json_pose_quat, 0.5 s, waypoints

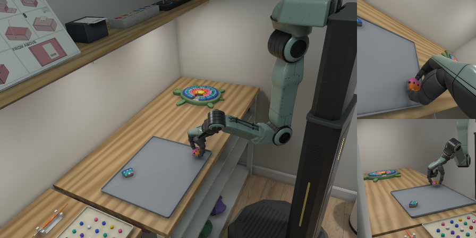R 365 236 40, 2 -1 -100, 95 -32 2, 21, tips 19 27 148, 20 82 150, 8 52 83, -13 48 74. Base. Camera -294 1056 893, 57 -62 -53, -77 -63 -9
{"arm": {"position": [0.365, 0.236, 0.040], "rotation": [0.007, 0.811, 0.585, 0.005], "gripper": 0.021, "thumb": [0.019, 0.027, 0.148], "index": [0.020, 0.082, 0.150], "middle": [0.008, 0.052, 0.083], "ring": [-0.013, 0.048, 0.074]}, "base": [0.000, 0.000, 0.000]}

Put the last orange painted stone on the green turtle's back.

{"arm": {"position": [0.409, 0.199, 0.075], "rotation": [-0.004, 0.761, 0.649, -0.002], "gripper": 0.006, "thumb": [0.021, 0.043, 0.145], "index": [0.022, 0.067, 0.147], "middle": [0.008, 0.053, 0.076], "ring": [-0.013, 0.050, 0.068]}}
